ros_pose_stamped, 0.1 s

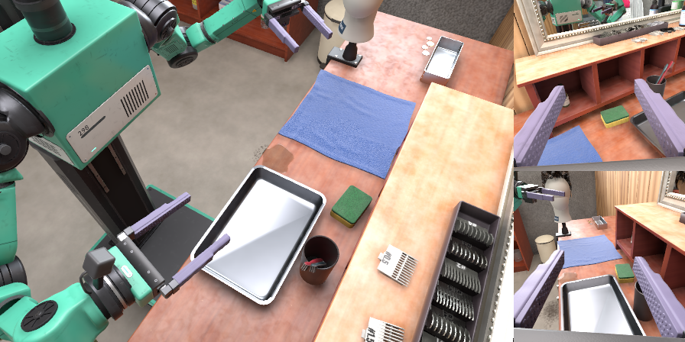R 427 -123 317, 23 96 -14, 96 -25 -13, 80. L 379 358 322, 88 -46 -14, -47 -88 -1, 80. Camera 623 -290 805, -29 49 -82, 86 51 0
right_pose: {position: {x: 0.4267, y: -0.1233, z: 0.3172}, orientation: {x: -0.622, y: -0.426, z: -0.489, w: 0.439}}
right_gripper: {position: 0.0800}
left_pose: {position: {x: 0.3789, y: 0.3578, z: 0.3219}, orientation: {x: 0.732, y: -0.183, z: 0.638, w: 0.156}}
left_gripper: {position: 0.0800}

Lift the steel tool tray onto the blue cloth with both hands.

right_pose: {position: {x: 0.4269, y: -0.1234, z: 0.3175}, orientation: {x: -0.622, y: -0.426, z: -0.489, w: 0.439}}
